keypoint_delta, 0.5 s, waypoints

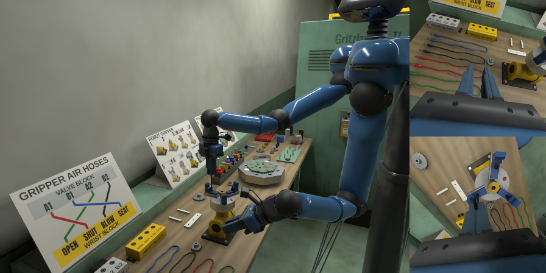R 15 470 1051, 0 100 0, 70 0 -71, 4. L 62 543 774, -74 57 35, 43 0 90, 20. Base. Camera 1542, -1 29 96, 100 3 0

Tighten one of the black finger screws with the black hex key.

R500500500498500475501501525 B500500500
